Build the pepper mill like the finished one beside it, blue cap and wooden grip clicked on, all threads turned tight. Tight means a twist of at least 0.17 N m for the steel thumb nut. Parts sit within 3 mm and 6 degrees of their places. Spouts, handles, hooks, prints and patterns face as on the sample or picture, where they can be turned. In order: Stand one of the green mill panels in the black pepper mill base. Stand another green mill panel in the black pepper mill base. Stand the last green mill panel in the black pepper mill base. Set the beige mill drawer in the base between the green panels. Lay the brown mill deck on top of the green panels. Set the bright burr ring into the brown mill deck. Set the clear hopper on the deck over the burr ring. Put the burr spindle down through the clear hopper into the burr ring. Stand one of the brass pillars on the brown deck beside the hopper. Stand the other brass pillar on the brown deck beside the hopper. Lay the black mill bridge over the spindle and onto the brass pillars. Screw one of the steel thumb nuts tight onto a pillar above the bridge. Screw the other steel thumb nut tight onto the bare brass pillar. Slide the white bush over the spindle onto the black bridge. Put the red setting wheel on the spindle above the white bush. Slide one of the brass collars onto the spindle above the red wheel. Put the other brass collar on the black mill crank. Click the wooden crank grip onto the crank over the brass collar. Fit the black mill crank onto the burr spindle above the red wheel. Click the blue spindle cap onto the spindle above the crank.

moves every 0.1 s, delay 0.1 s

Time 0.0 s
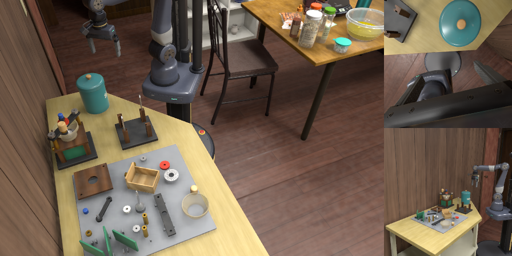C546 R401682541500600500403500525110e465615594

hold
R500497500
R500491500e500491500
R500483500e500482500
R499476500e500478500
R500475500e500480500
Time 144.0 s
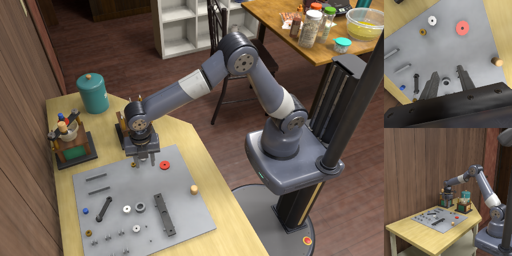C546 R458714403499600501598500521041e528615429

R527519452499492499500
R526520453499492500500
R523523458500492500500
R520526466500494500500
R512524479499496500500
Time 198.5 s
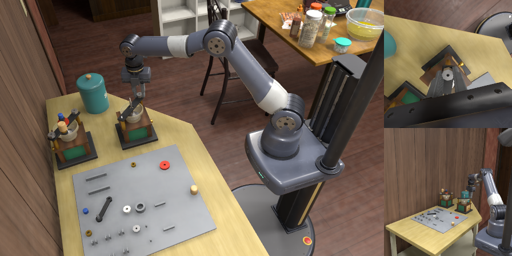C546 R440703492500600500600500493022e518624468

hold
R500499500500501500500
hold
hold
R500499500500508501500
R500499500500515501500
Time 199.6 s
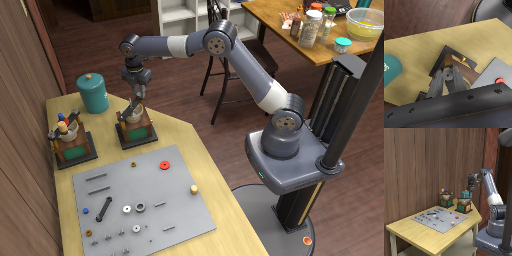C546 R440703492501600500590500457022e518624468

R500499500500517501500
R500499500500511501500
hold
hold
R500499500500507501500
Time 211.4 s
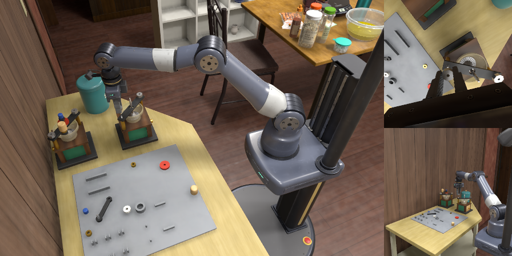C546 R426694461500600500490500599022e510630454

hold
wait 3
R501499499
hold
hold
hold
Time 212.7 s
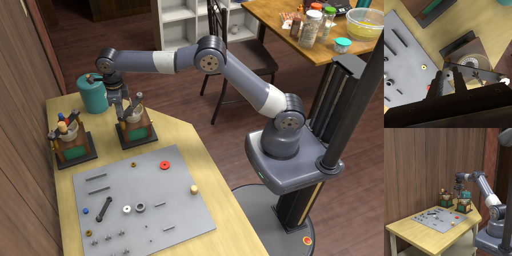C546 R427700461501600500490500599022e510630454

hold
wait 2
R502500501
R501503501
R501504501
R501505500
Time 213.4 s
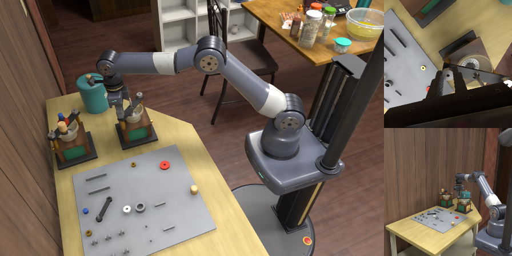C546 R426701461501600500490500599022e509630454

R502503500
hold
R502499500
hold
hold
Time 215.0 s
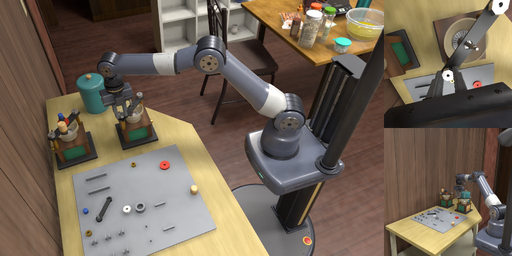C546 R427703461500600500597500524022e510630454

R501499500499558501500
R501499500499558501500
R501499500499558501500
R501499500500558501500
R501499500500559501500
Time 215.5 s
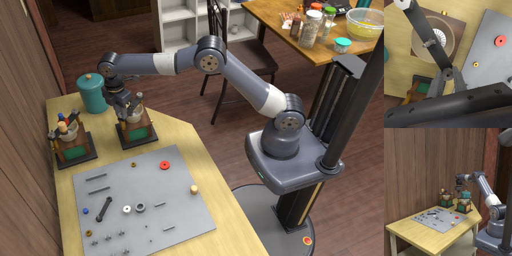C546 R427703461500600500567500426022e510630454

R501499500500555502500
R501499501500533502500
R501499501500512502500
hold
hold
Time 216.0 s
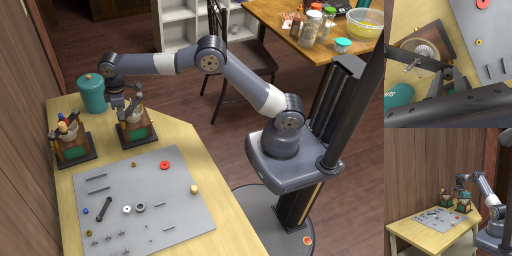C546 R427703461500600500521500402022e510630454

R500499501500500501512
hold
hold
R501499500
R501499500500496500500
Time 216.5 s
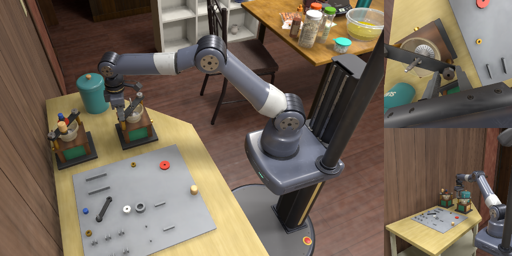C546 R427703461500600500521500402034e510630454

R501499500500476500500
R501499500500455500500
R501499500501445501500
R501499500501445501500
R501499500500443500500
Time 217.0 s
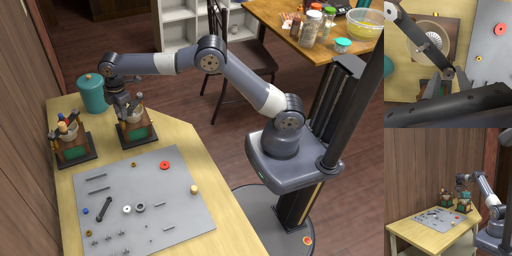C546 R427703461499600500582501443034e510629454

R501499500500443500500
R501500500500444500500
R502499500501443500500
R501499500501444500500
R501499500500442500500
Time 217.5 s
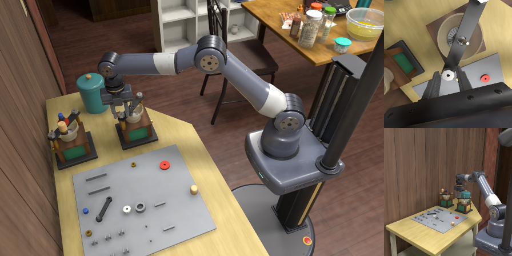C546 R427702461500600500590500544034e510630454

R501500500500443500500
R502499501500444500500
R502499500501444500500
R501499500501443500500
R501499500500443500500
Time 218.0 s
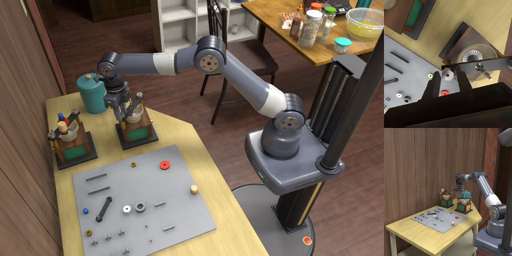C546 R427703461500600500506500600034e510630454

R501499501500443500500
R501499501500443500500
R501499500501443500500
R501499500501444500500
R502499500500444500500
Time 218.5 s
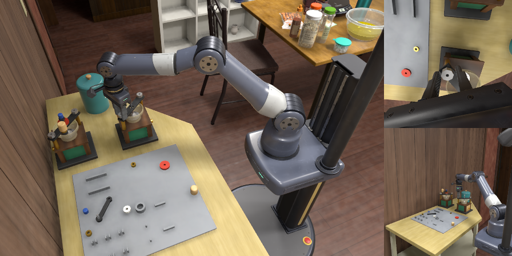C546 R427702461501600501411501545034e509631454

R502499500500444500500
R501499500500443500500
R501499500500443500500
R501500500500443501500
R501499501500443501500
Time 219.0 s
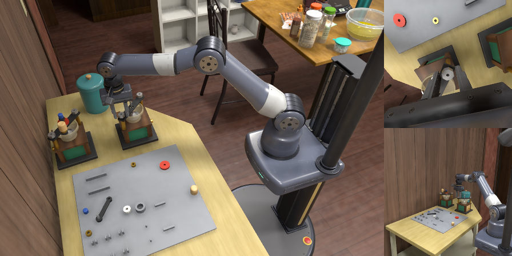C546 R427703461500600500412500453034e510630454

R501499501501447500466
R501499500501467500500
R501499499500488500500
hold
R501499500500504500500
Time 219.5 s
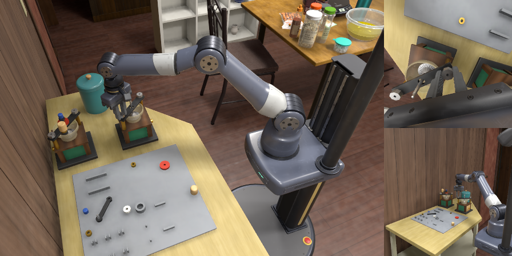C546 R427703461500600501446501416022e510630454

R502499500500524500500
R502499500499545501500
R502499500499554500500
R501499500499557500500
R501499500499558501500
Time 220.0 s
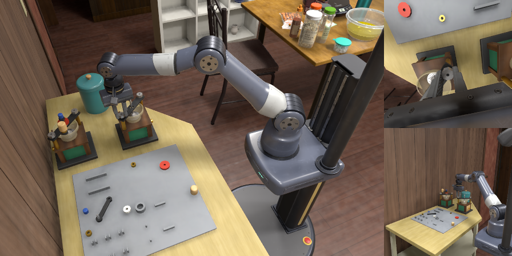C546 R427703461501600501403501477022e509630454

R501499500499556501500
R501499500499556501500
R500499500499557501500
R500499500499557501500
R500499500500557501500
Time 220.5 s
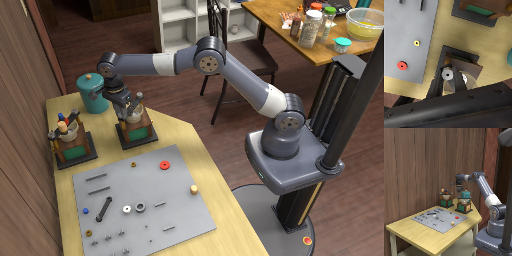C546 R427703461501600500432501573022e509631454

R500499500500557501500
R500499500500557501500
R500499500500556501500
R500499501500557501500
R500499501500558501500
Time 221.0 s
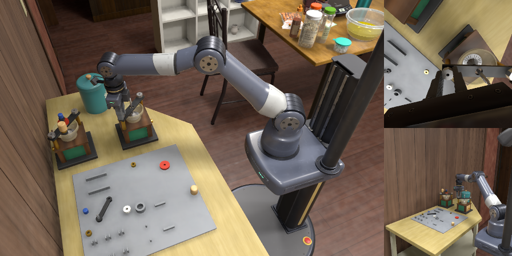C546 R427703461501600499530500595022e509630454

R500499501500557501500
R500499501500557501500
R500499501500556501500
R500499501500557501500
R500499501500556501500
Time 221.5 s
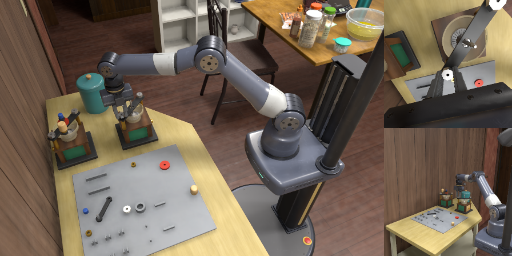C546 R427703461500600499598500521022e510630454

R500499502500557501500
R500499502500556501500
R500499502500557500500
R501499502500557500500
R501499501500557501500
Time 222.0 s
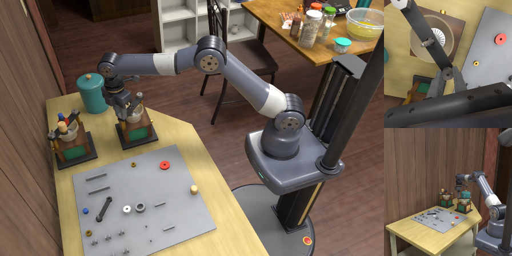C546 R427703461500600500566500425022e510630454

R501499501500554500500
R501499501500533500500
hold
R501499501500502500500
hold
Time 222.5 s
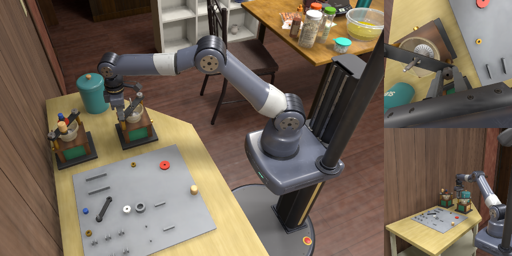C546 R427703461500600500521500402022e510630454

hold
R501499501500500500512
hold
hold
hold
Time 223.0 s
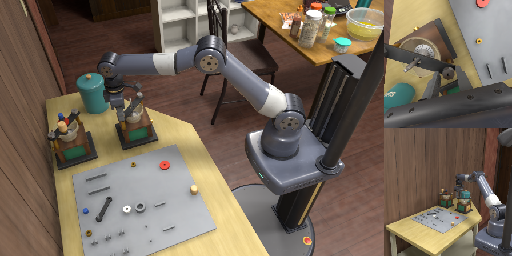C546 R426703461500600500520500402034e510630454

R502499500500496501500
R502499500500476501500
R502499500500455500500
R501499500501446500500
R501499500501443500500
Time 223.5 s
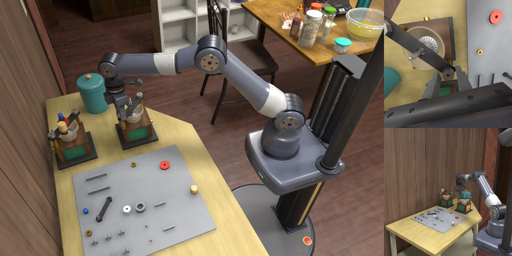C546 R427703461499600500568501427034e510630454

R501499500500443500500
R501499500500444500500
R501499500500443500500
R501499500500443500500
R501499501500444500500
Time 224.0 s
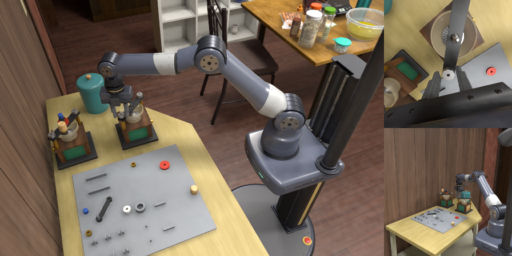C546 R427703461500600499597500525034e510630454

R502499501501444500500
R502500500501443500500
R501499500500444500500
R501499500500443500500
R501499500500444500500
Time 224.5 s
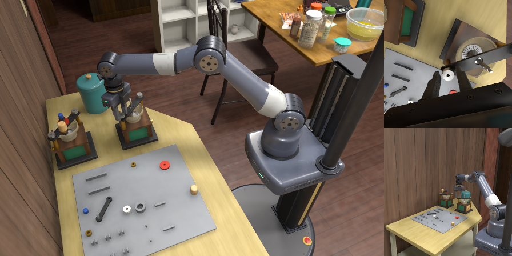C546 R427703461501600499527500596034e509630454

R501499500500442500500
R501499500500443500500
R502499501501444501500
R502499500501444501500
R501499500500444500500
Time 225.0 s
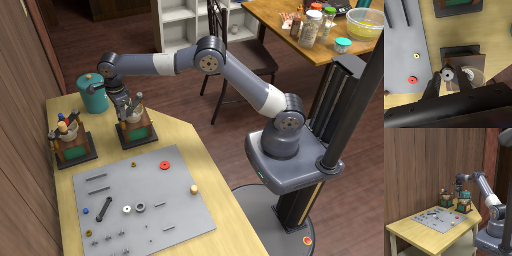C546 R427703461500600500429500571034e510630454

R501500500500443500500
R501500501501443500500
R501498500501444500500
R501499500500444500500
R501499500500443500500
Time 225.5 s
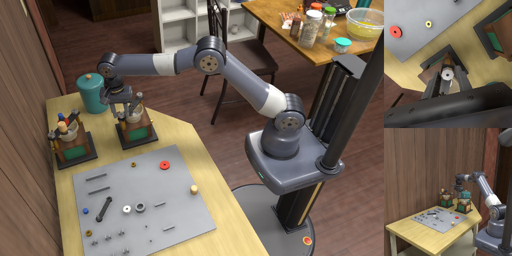C546 R427703461501600501404501473034e509630454

R501499501500444500500
R501499500500448500466
R501499500500467501500
R501499500500488501500
hold
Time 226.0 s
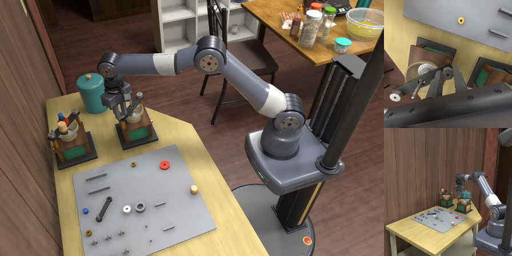C546 R427703461500600500446500416022e510630454

R502499500500504500500
R502499500500524500500
R502499500500545500500
R502499500500555500500
R501499500500557500500
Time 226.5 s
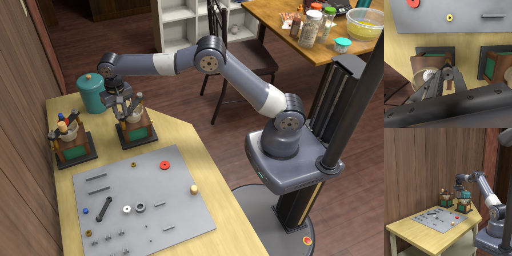C546 R427703461500600501409501458022e510630454

R501499500500556500500
R501499500500556500500
R501499500499557501500
R501499500499556501500
R500499500499557500500
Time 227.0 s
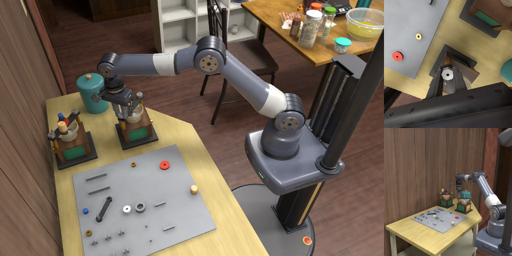C546 R427703461501600500418501557022e509630454

R500499500499556501500
R500499500500557501500
R500499500499556501500
R500499500499556501500
R500499500499557501500
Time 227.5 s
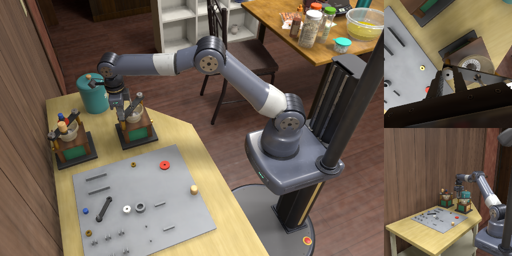C546 R427703461501600500509500600022e509630454

R500499501499558501500
R500499501499556501500
R500499501499557501500
R500499501499557501500
R500499501500557501500
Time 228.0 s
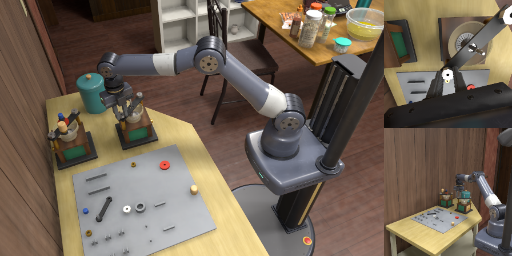C546 R427703461501600499592499540022e509630454

R500499501500556501500
R500499502500557501500
R501499502500557501500
R501499502500557501500
R501499502500557501500
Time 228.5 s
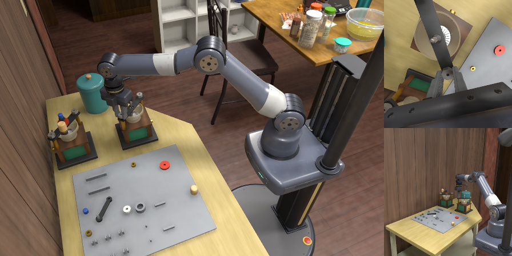C546 R427703461500600500580500440022e510630454

R501499502500557501500
R502499501500552501500
R502499501500533501500
R502499501500512501500
hold
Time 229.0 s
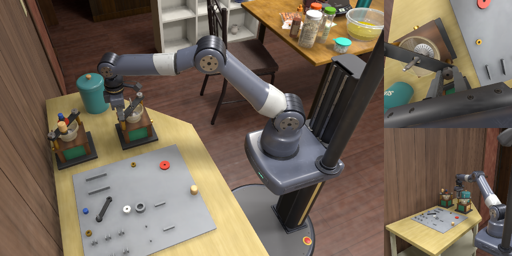C546 R426703461500600500521500402022e510630454

hold
R501499500500500500500
hold
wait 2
R501499500500500500512
hold
